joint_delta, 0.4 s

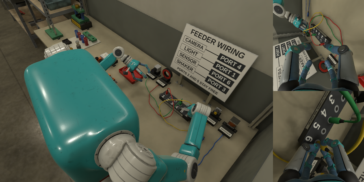R joints 35 16 -27 74 39 -65 31, 569 -111 59, 39 40 -83, 92 -11 38, 6, tips 0 -3 121, 16 0 122, 0 16 122, -6 0 122. L joints 9 19 3 117 61 -84 5, 437 198 187, 41 -71 -58, -81 1 -59, 56, tips 0 35 123, 34 0 123, 0 -34 123, -34 0 123. Torso joints 600. Base. Camera -38 -397 902, 38 54 -75, 82 -57 1

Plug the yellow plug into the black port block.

R501497498488501504496494t500519485i469501477m499467475r533500470 L501500500499500500500499t500501500i500500500m500500500r500500500
